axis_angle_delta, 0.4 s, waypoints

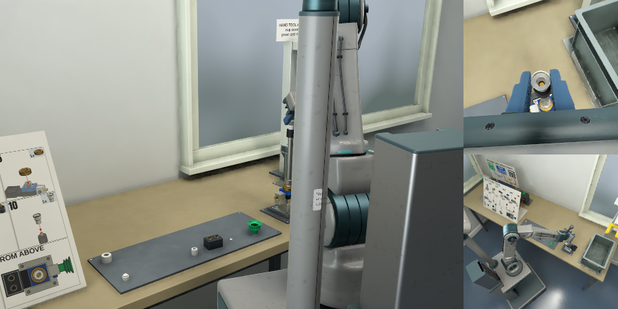R 615 -146 294, 73 6 -68, 8 -100 0, 22. Base. Camera -665 463 610, 91 -30 -29, -31 -95 1

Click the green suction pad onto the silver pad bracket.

position: 0.0 0.0 -0.1; rotation: 0.01 1.00 -0.01 0.5; gripper: 3.6
